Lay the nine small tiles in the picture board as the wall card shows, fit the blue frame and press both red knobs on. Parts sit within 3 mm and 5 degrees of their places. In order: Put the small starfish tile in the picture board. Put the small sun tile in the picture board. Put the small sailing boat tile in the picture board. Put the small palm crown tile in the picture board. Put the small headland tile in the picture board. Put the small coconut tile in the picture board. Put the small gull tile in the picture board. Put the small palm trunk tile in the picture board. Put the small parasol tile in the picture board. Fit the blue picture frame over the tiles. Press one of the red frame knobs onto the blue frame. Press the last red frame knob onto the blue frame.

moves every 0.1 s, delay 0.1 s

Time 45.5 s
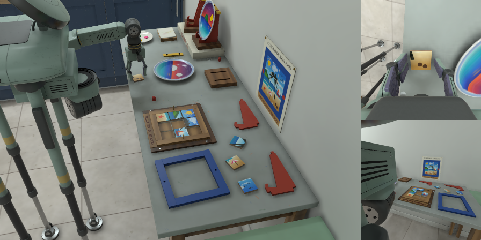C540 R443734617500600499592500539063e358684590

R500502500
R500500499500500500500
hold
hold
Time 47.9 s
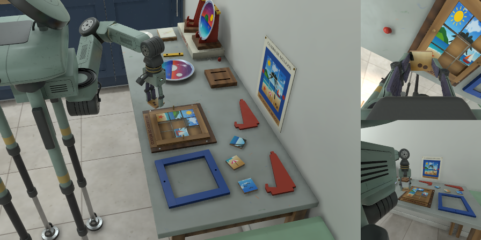C540 R473718536500600501562501422051e410668599

R521508447499524500500
R520510449499524499500
R517514457499520499500e550499483
R514517467500515499500
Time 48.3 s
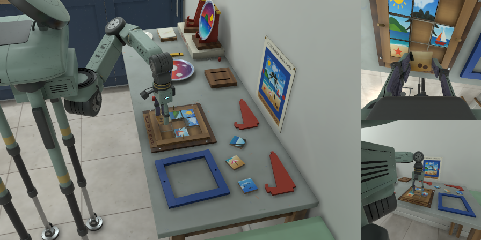C540 R482724512500600501529501404051e437666592

R509516478500510499500
R505512488499505500500
R502506496499502500500
hold
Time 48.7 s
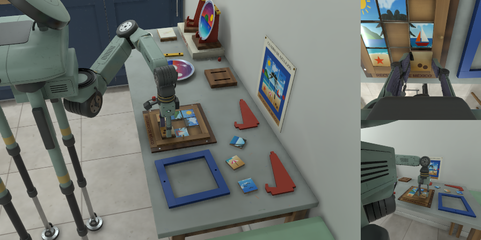C540 R484728507500600500522500402051e445667589

hold
hold
R500502500
R500505501
R500507501
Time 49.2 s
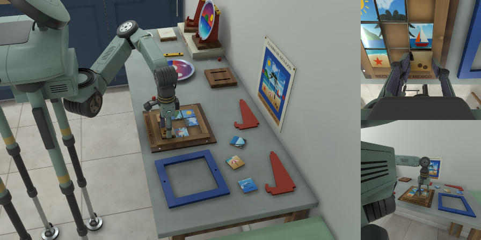C540 R484729507500600500522500402051e445668589

R500506500
R500504500
R500502500500500500512
R500501500
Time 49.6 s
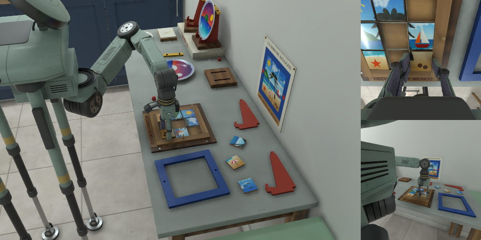C540 R484731508500600500522500402052e445669589

hold
hold
hold
hold
R500493500
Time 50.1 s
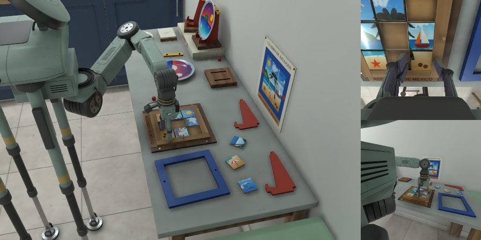C540 R484731508500600500522500402063e445669589

R502485498
R510479491
R520477482500499500500e525497484
R532482472e540504475
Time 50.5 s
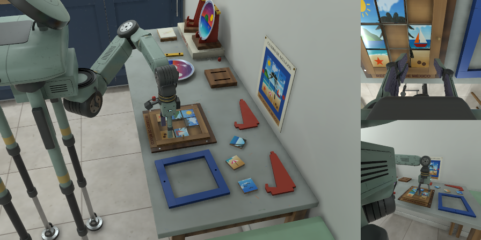C540 R489723504500600500522500402063e450666585

R541490465500498500500e545501466
R544494461
R545495460500498499500
R546497460500498499500
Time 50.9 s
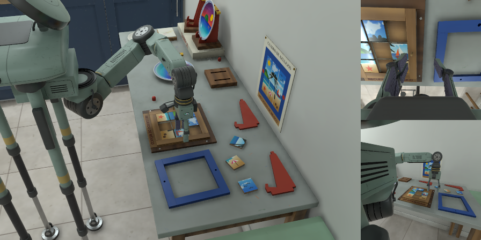C540 R505719489500600500524501403063e469666568

R546499460500498499500
R545500461499498499500
R545501461499498499500
R545503461
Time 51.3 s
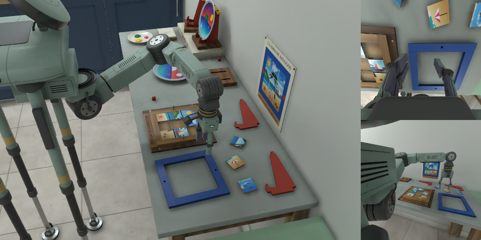C540 R525719472499600500527500404063e483667547

R546505460500498498500
R546507461
R544510463499498499500
R538513467
